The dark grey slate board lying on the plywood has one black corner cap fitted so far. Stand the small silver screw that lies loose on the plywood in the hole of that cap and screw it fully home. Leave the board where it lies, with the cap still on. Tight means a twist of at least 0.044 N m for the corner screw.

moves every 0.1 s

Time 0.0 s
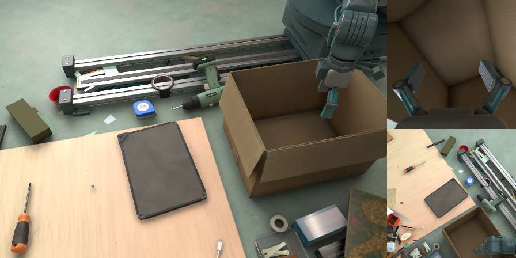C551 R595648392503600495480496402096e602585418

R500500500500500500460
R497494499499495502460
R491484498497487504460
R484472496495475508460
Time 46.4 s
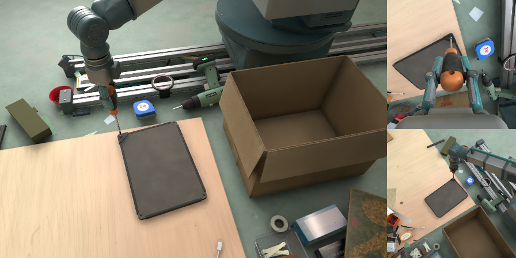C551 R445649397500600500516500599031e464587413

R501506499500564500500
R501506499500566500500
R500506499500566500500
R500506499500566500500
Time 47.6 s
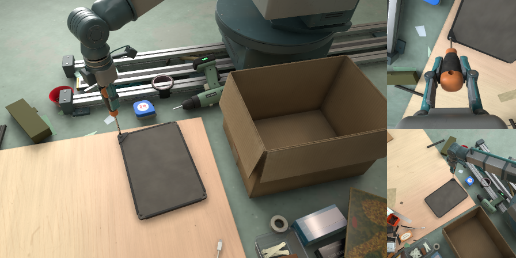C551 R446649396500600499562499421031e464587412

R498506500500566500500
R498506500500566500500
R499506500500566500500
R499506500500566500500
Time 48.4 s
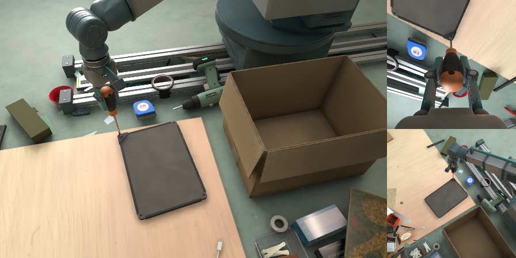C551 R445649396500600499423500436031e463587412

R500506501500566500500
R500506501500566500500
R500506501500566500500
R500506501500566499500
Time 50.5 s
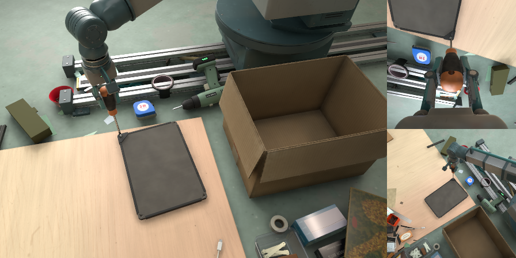C551 R445649396500600500422500437031e464586412

R501500499500431500500
R501500499500430500500
R501500500500430500500
R501500500500431500500
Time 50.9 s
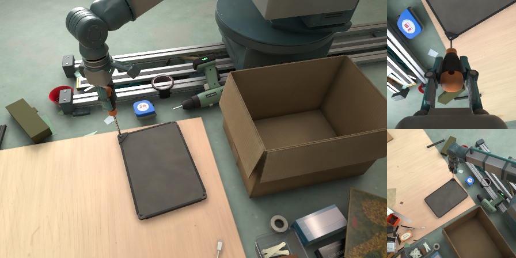C551 R445649396500600500495500400031e464586411

R502500500500431500500
R501500500500431500500
R501499501500430500500
R501499501500431500500
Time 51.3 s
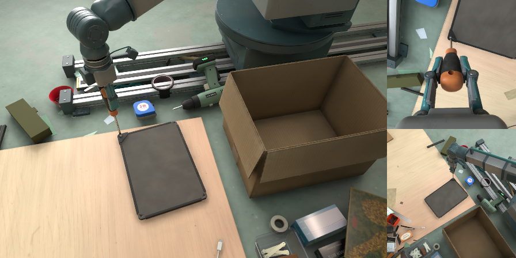C551 R446649396500600500571500429031e464586412

R501499501500431500500
R501500501500431500500
R500500501500431500500
R500500502500431500500
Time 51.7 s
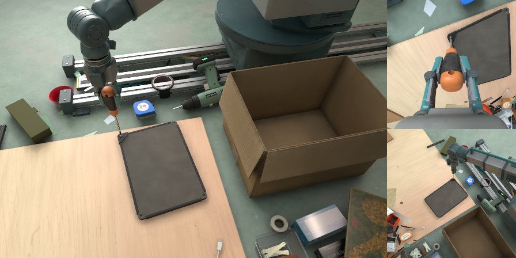C551 R446649396500600500600500505031e464586412

R500500502500430500500
R500500501500430500500
R499500501499430500500
R499500501499431500500
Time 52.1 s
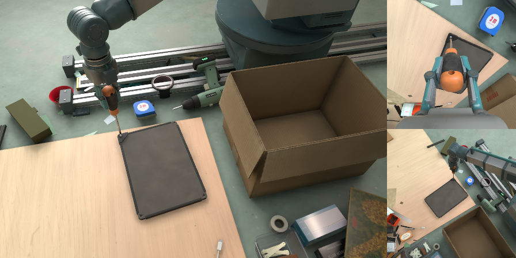C551 R446649397500600500563500577031e464586412

R499500501499431500500
R499501500500435501500
R499504500500454501500
R500508500500480500500
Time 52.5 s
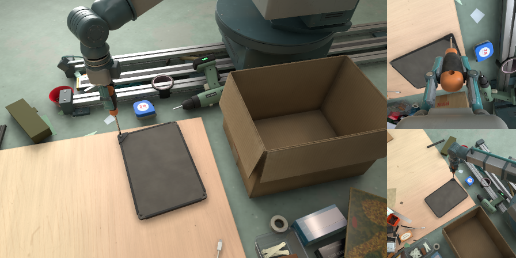C551 R445649397500600500500500600031e464587413

R501507500500514500500
R501506500500541500500
R501506500500558500500
R501506499500564499500
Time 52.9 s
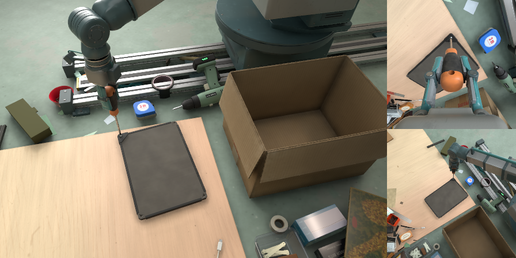C551 R446649397500600500543500590031e464587413

R501506499500566499500
R501506499500566499500
R501506499500566500500
R501506499500566500500
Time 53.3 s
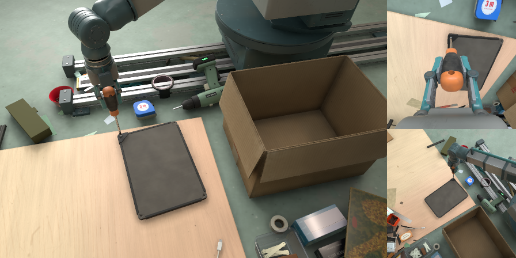C551 R446649397500600500594500535031e465587412

R500506498500566499500
R500506499500566499500
R499506499500566499500
R500506499500566500500
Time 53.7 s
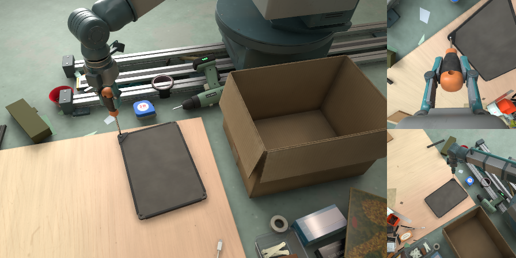C551 R446649396500600500591500460031e464587412

R499506499500567500500
R499506499500567500500
R499506499500566500500
R499506500500566500500
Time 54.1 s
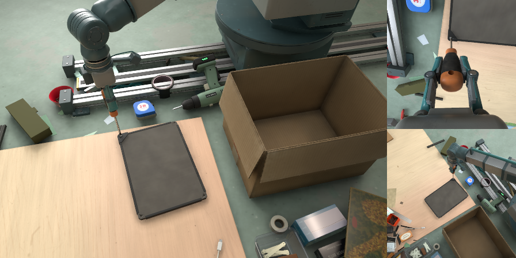C551 R446649396500600500537500407031e464587411

R499506500500566500500
R498506500499566500500
R498506500500566500500
R498506501500566500500
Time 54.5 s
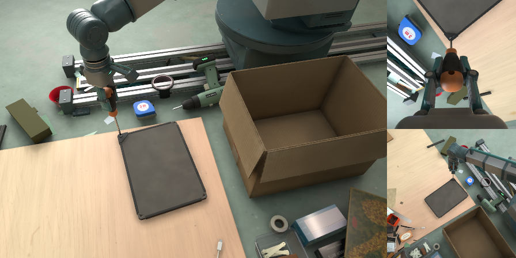C551 R445650396500600500461500408031e464587411

R499506501500567500500
R499506501500567500500
R500506501500567500500
R500506501500566500500
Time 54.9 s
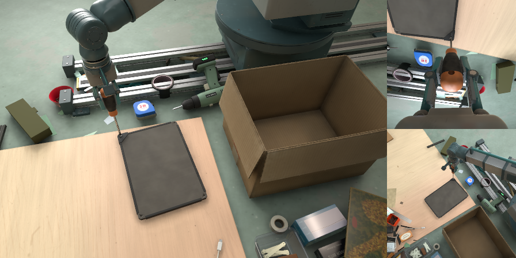C551 R445650396500600500408500462031e463587412

R500506502500566500500
R500506502500566500500
R500506502500566500500
R500506501500563500500
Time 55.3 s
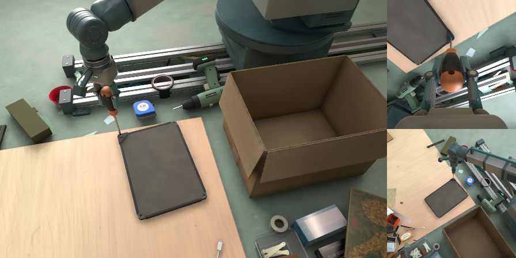C551 R445650397500600499407500537031e464587412

R500506501500545500500
hold
R500506500
R500506500500503500500
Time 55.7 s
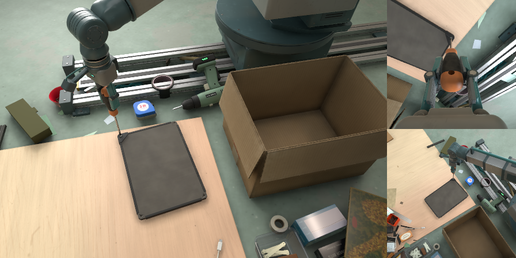C551 R445650397500600499421500562031e464587413

hold
hold
R500502500
R500498500500497500500
R500497499500479500500
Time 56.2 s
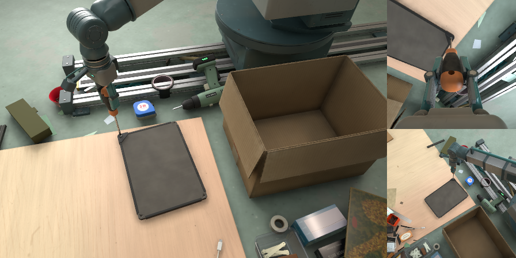C551 R445650397500600499421501562031e464587413

R500497499500457500500
R500499499500441500500
R500500499500436500500
R500500499500434500500
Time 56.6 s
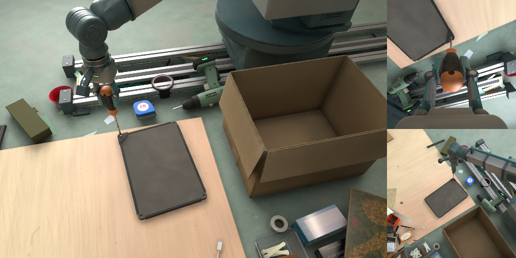C551 R445649397500600500400500507031e463587412

R500500499500434501500
R500500499500434501500
R500500499500434500500
R501500499500434500500
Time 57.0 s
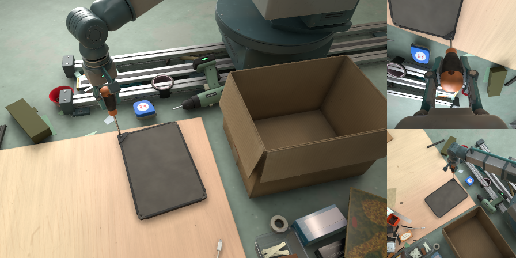C551 R445649396500600500425500434031e464587412

R501500499500434500500
R501500499500434500500
R501500500500433500500
R501500500500433500500
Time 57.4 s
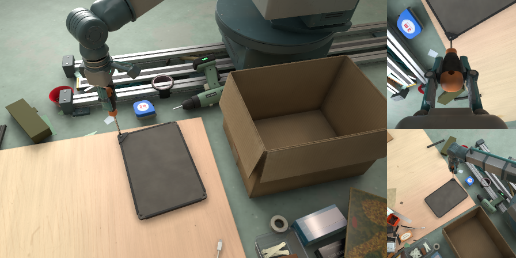C551 R445649396500600500495500400031e464587412

R501499500500434500500
R501500500500434500500
R501500501500434500500
R501500501500433500500
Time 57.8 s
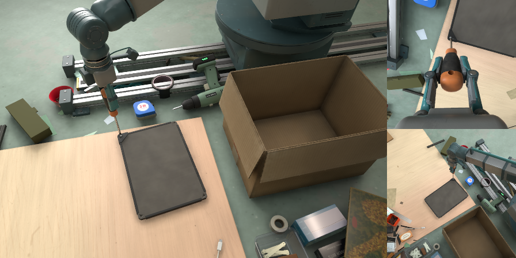C551 R446649396500600500568500427031e464587412

R501500501500434500500
R501500501500434500500
R501500501500434500500
R500499502499433500500
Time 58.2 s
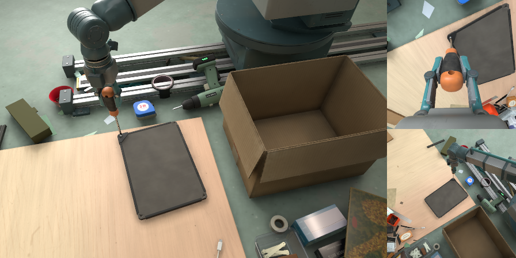C551 R446649396500600500600500498031e464587412

R500499502499433500500
R499500502499434501500
R499500501500434501500
R499500501500434501500
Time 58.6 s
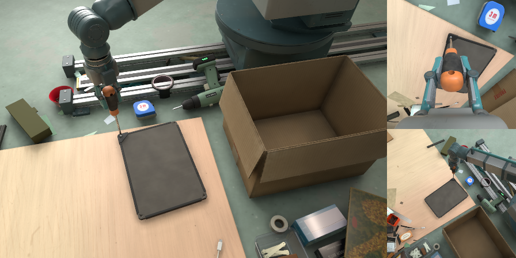C551 R446649397500600499571500570031e464587413

R499500500500434500500
R499500500500434500500
R499501500500437500500
R499504500500456500500
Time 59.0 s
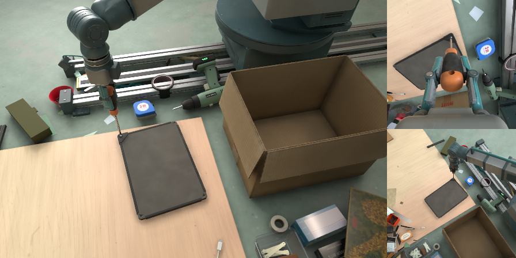C551 R445649397500600500500500600031e464587413

R500507500500481500500
R500507500500515500500
R501506500500542500500
R501506500500560500500
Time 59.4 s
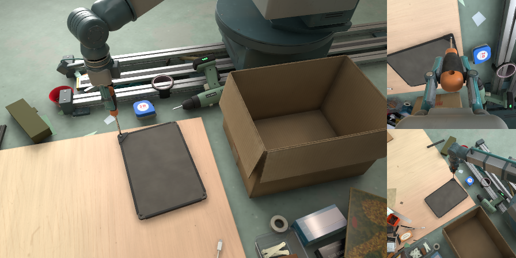C551 R445650397500600500501500600031e464587413

R501506500500567500500
R501506499500569500500
R501506499500569500500
R501506499500569500500
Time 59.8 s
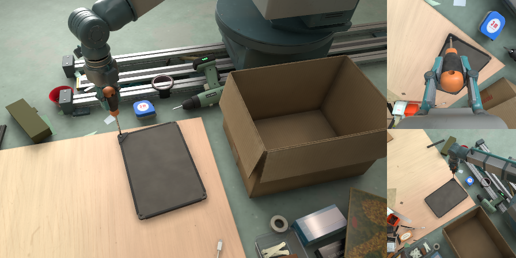C551 R446650397500600499572500570031e464587413

R500506499500569500500
R500506499500569500500
R500506498501569500500
R499506498501569500500
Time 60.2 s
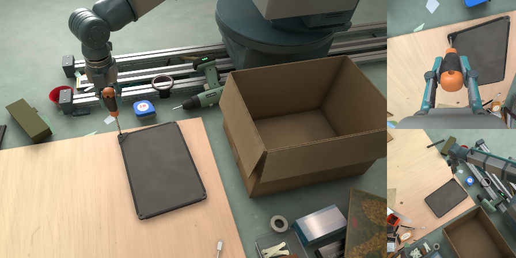C551 R446650396500600499600500496031e465588412

R499506499500569500500
R499506500500569500500
R499506500500569500500
R499506500500569499500
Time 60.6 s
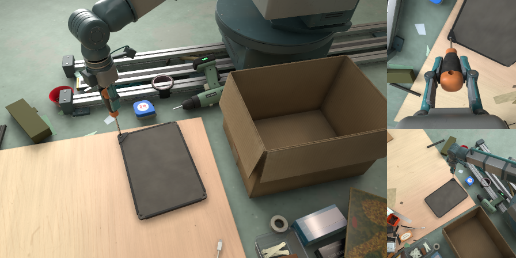C551 R446650396500600499566500425031e464588412

R498506500500569499500
R498506500500569499500
R499506500501569499500
R499506500501569500500
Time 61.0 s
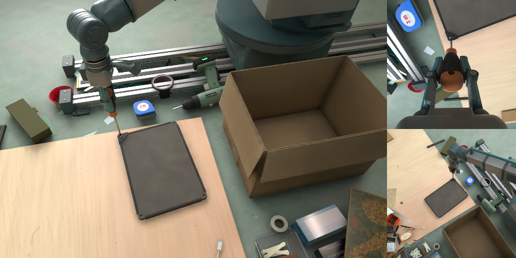C551 R445650396500600499492499400031e464588412

R499506501500569500500
R499506501500569500500
R499506502500569499500
R500506501500569499500
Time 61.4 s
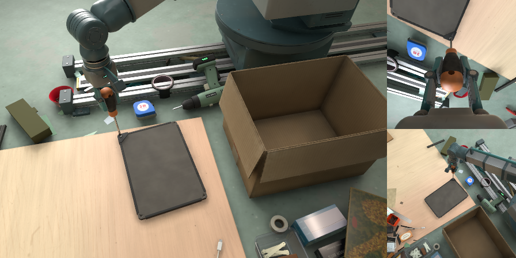C551 R445650396500600500422500437031e463588412

R500506501500565500500
R500506501500547500500
hold
hold
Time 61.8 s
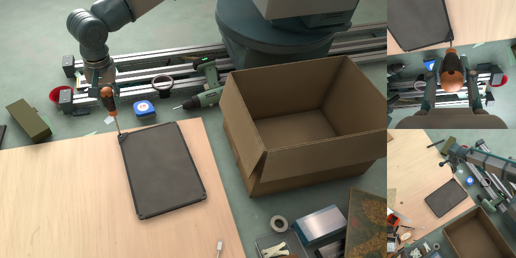C551 R445650397500600499400500490031e463588412

hold
hold
R498495498501502500506
R494485494502502500500
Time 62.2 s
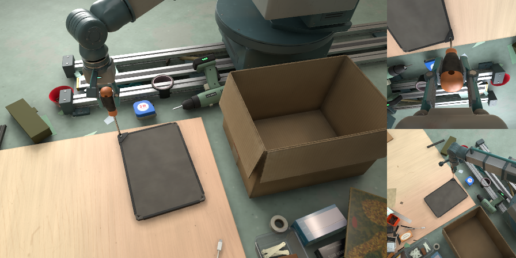C551 R444650396500600500400500492031e463588412

R482483482504501501500
R469488469506499501500
R458499460509498501500
R454505457510497501500
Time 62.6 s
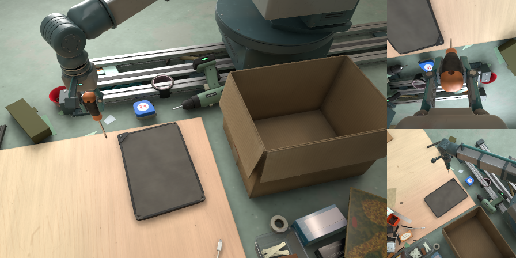C551 R434646386499600508400500491031e455585400

R454507456510497501500
R455507456509497502500
R455507456509497502500
R455508456509497502500
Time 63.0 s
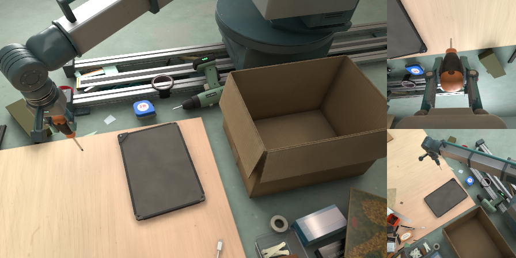C551 R418649371497598519401499488031e439588379

R455508456509497501500
R455508456509497501500
R454508457509497501500
R454508456510497502500
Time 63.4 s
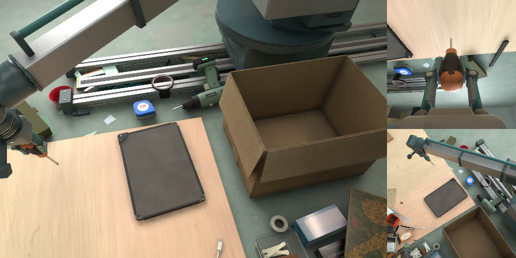C551 R402652355495595530401500484031e424592358

R455508456510497502500
R458510456508497502500
R472520458502498500500
R488532459495499499500
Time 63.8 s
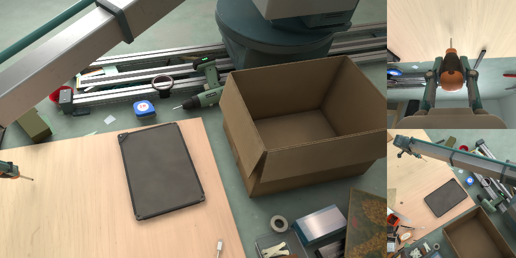C551 R389656340493593537402500481031e411598338

R503541458488499498500
R508545456484499497500
R509550458481500497500
R508551462481500496500
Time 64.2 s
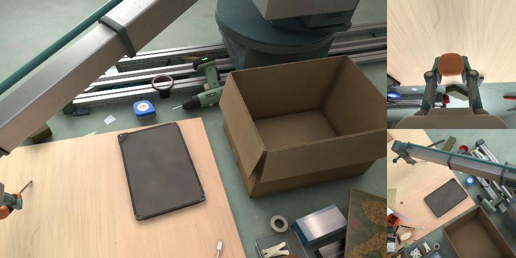C551 R391672325496598520402500481031e410609332

R507552471482500496500
R505549479484500497500
R503538487487500498500
R502527492491500498500
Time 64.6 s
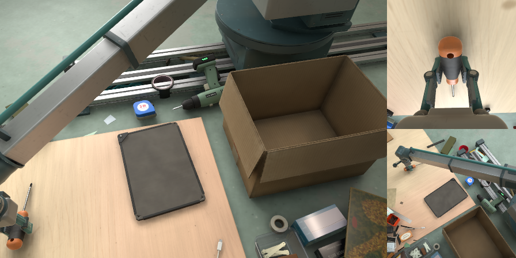C551 R393688318499600503402500480031e410623333

R501514496495500499500
hold
hold
hold
R500500500499500500522
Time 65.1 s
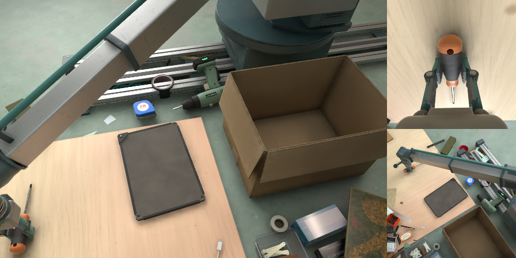C551 R393690317500600500402500480031e410626334

hold
hold
hold
hold
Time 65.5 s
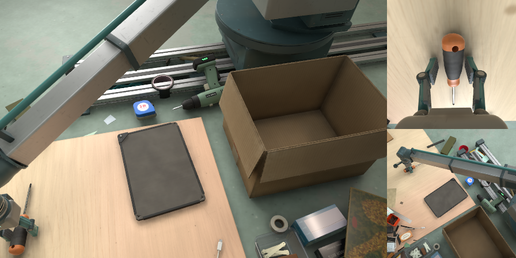C551 R393690317500600500402500480053e410626335

hold
R500498500
R500490500
R501479501
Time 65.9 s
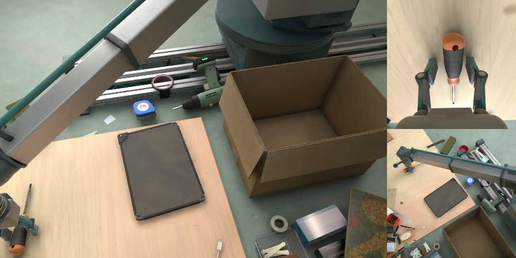C551 R393689317500600500402500480053e410625335

R503466503498500502500
R506458506495500505500
R509458510491501509500
R513462514488501511500
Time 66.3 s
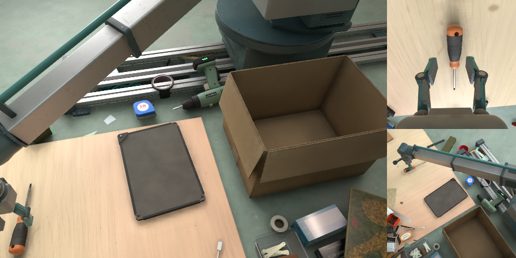C551 R395675320493600493402492481053e414613339

R515468516487500513500
R515470515487500513500
R512474513488500512500
R510480510490500509500
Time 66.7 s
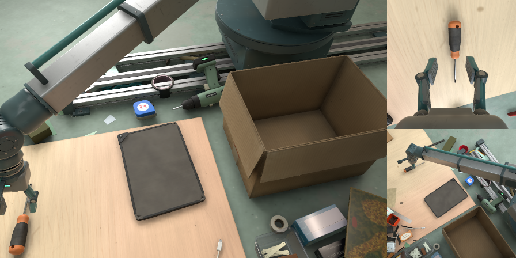C551 R400665325479595478405475484053e428605353

R506488506
hold
R500499500500500501500
hold
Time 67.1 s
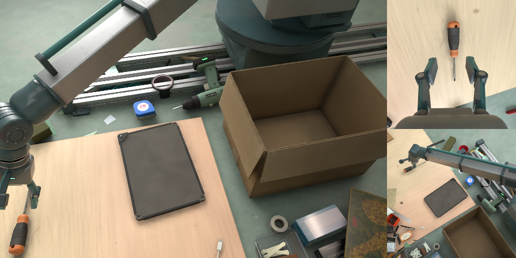C551 R401663326476594475405471484053e432604358

hold
hold
hold
hold
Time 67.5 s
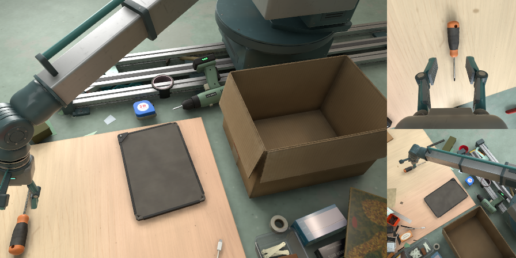C551 R401663326475594475406471484053e432604357

hold
hold
hold
